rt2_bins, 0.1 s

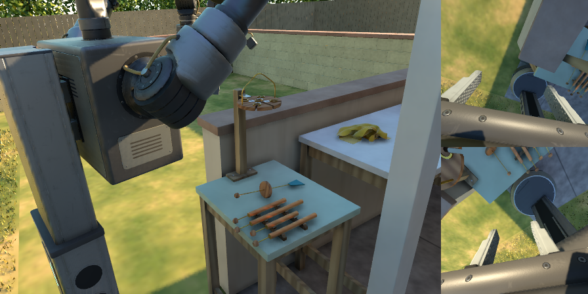R 338 -46 433, -12 14 -98, -59 -81 -5, 56. L 531 345 470, 0 0 -100, 0 -100 0, 110. Base. Camera -205 -739 631, 57 72 -40, 77 -64 -5

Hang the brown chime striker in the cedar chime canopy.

0 130 124 121 129 132 114 124 128 128 128 128 128 128 0 128 128 128
